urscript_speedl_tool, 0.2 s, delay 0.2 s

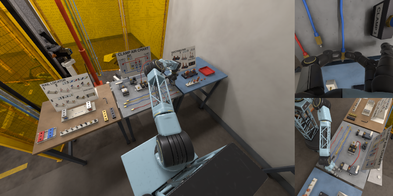R 297 896 974, -1 100 3, -26 -3 97, 7, tips 0 -19 158, 30 113 167, 0 12 161, -30 116 165. Camera 930, 0 77 64, 100 0 0

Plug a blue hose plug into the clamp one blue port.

speedl(in_tool([0.002, 0.004, -0.027, -0.26, 0.32, 0.26]), a=5)
rq_move(255)
set_thumb([0.000, 0.005, -0.002])
set_index([0.000, -0.005, 0.000])
set_middle([0.000, -0.005, -0.002])
set_ring([0.000, -0.028, 0.019])
